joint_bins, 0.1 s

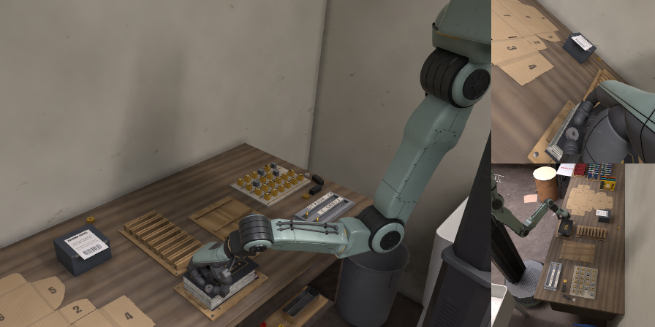R joints -74 11 95 -30 -85 52, 314 492 53, 0 -1 -100, 95 32 0, 15, tips 22 33 129, 23 80 130, 8 53 88, -13 48 78. Torso joints 756. Base. Camera -426 928 899, 71 -51 -48, -57 -82 3

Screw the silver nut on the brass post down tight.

134 125 132 144 139 98 33 128 128 128 128 128 128 128 128 128 128 128 128 128 128 128 128
